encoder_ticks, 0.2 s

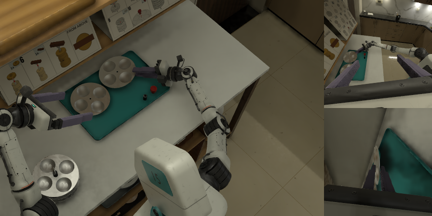R joints 32 51 -7 47 -70 53 15, 649 -544 820, 86 35 -38, -35 -14 -93, 16. L joints 105 3 -32 38 107 -104 153, 497 -48 1279, -20 -84 -50, -96 7 27, 128. Torso joints 281. Base. Camera -86 406 2466, 27 -45 -85, -77 -63 10
2407,2624,1970,2581,1248,2646,2214,16,3247,2081,1682,2484,3269,861,3790,128,281,0,0,2048

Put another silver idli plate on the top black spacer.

2407,2624,1971,2581,1249,2646,2214,0,3247,2082,1682,2485,3269,861,3790,128,281,0,0,2048
